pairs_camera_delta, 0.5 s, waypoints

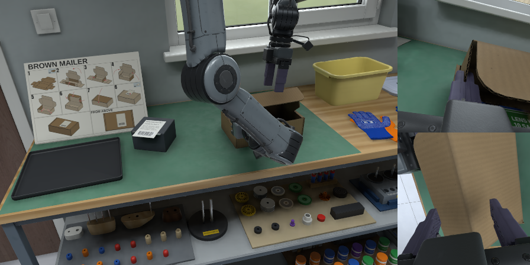R 244 -155 1025, -7 93 37, -19 -37 91, 77. L 124 -59 1039, -27 -41 87, 96 -21 20, 2. Base. Camera 1376, -6 -87 -49

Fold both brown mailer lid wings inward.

R: position x=-13 y=+28 z=+5 rotation rx=-3.2 ry=-0.8 rz=-2.3 | L: position x=+1 y=+0 z=+0 rotation rx=+0.1 ry=+0.3 rz=+0.0 grip=+21 | base forward=+0 left=+0 turn_left=+0.0
